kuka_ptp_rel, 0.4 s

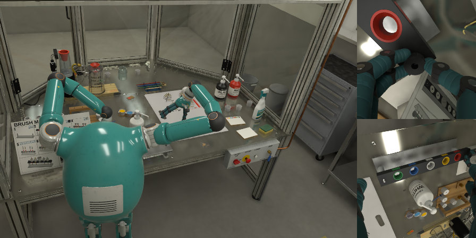R joints 74 131 -59 121 143 -83 -90, 243 -380 342, 4 41 -91, -20 90 39, 126, tips 0 -75 146, 12 74 147, -12 74 147. L joints 118 32 -104 124 -83 56 -96, 270 -3 127, 0 0 -100, -90 43 0, 14, tips 0 16 145, 12 -15 146, -12 -15 146. Torso joints 487. Base. Camera -1117 -80 1334, 79 -19 -58, -16 -98 11

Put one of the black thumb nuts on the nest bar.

R: PTP_REL {A1 -0.05, A2 -0.04, A3 -0.05, A4 -0.01, A5 -0.03, A6 0.02, A7 -0.02}
L: PTP_REL {A1 -1.92, A2 0.48, A3 1.58, A4 -0.19, A5 -0.90, A6 2.15, A7 -46.03}
L: GRIP(0.2)
